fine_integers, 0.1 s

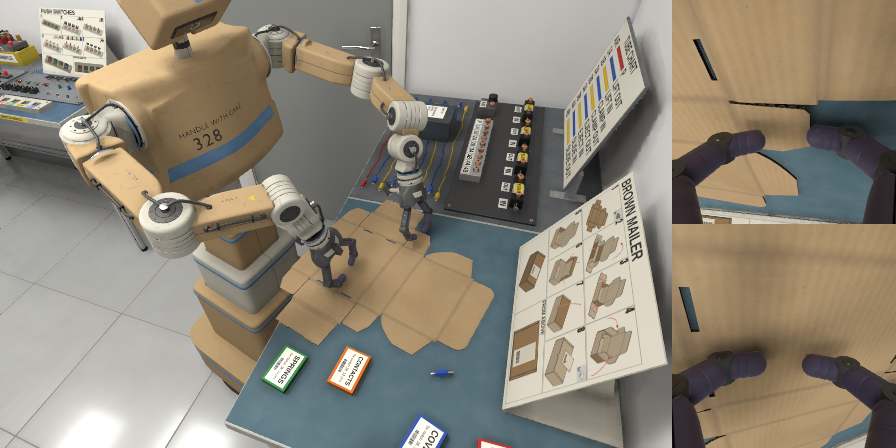R 484 -49 860, 25 32 -91, -8 95 31, 25, tips 0 -21 129, 0 21 130. L 571 143 861, 33 -21 -92, 7 98 -20, 29, tips 0 25 133, 0 -21 130. Base. Camera 895 -563 1643, -47 55 -69, 81 59 -8
48415,-4946,85956,-580,28385,4602,2482,0,-2075,12934,0,2067,13012,57072,14299,86128,520,27861,-2934,2933,0,2479,13327,0,-2114,13041,0,0,0

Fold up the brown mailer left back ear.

48481,-4835,85285,-647,28356,4928,2942,0,-2470,13214,0,2092,13023,57043,13309,88155,618,27806,-3482,1582,0,2038,13081,0,-2124,13033,3,-5,1
